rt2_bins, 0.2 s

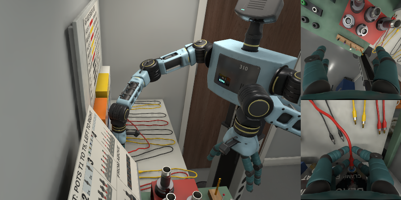R 578 -200 922, 3 -2 -100, 52 85 0, 3, tips 19 -10 130, 19 9 130, -19 13 129, -19 -10 129. L 471 271 1175, 0 0 -100, 0 -100 0, 112, tips 19 66 131, 19 -66 131, -19 -66 131, -19 66 131. Base. Camera 952 484 1646, -54 -68 -49, -80 60 5

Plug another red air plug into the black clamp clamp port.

0 131 126 128 128 128 128 255 128 127 128 128 129 128 128 128 128 128 128 128 128 128 128 128 128 128 0 128 128 128 128 128 128 128 128 128 128 128 128 128 128 128
